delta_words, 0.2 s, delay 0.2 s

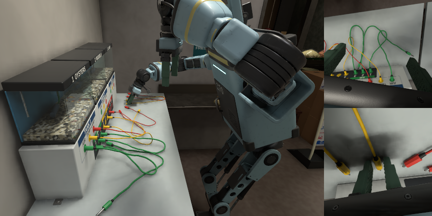R -211 528 1207, -47 87 -12, 26 1 -97, 20. L 32 171 603, 1 100 0, -27 0 -96, 110. Base. Camera 545, 1 42 91, 100 -3 0

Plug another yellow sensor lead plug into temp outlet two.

R left 1 near 1 close 20 L right 0 B500500500
